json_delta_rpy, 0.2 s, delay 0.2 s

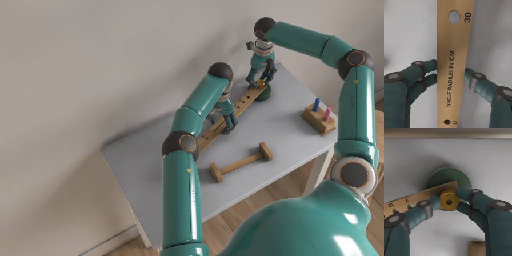R 609 -379 62, -1 0 -100, 2 -100 0, 21, tips 0 -20 145, 12 18 146, -12 19 146. L 542 -163 40, -4 1 -100, 96 28 -4, 32, tips 0 29 145, 12 -21 146, -12 -21 146. Base. Camera -128 320 1138, 52 -29 -80, -54 -84 -5

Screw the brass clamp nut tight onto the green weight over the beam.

{"right": {"position": {"x": 0.6, "y": -0.5, "z": -0.1}, "rotation": {"roll": -0.2, "pitch": -0.1, "yaw": -22.5}, "grip": 0.05}, "left": {"grip": 0.14}}
